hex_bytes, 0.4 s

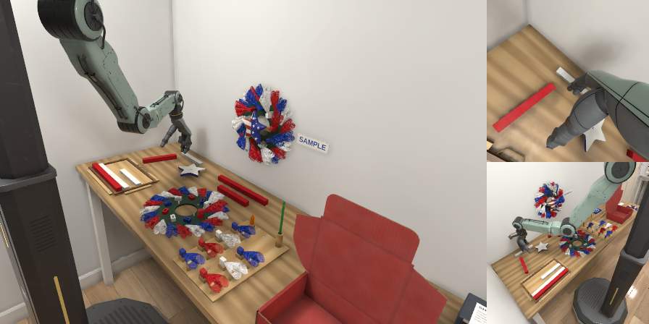R -322 584 1413, -31 90 -31, 62 44 65, 115, tips 25 -11 148, 31 125 149, 9 126 150, -13 48 80. Camera 1479, 3 41 91, 100 -6 0

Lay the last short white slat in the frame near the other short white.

7CF92B7B16697E780635E8068DA8137FF73B80D7FE75E7FF800800800
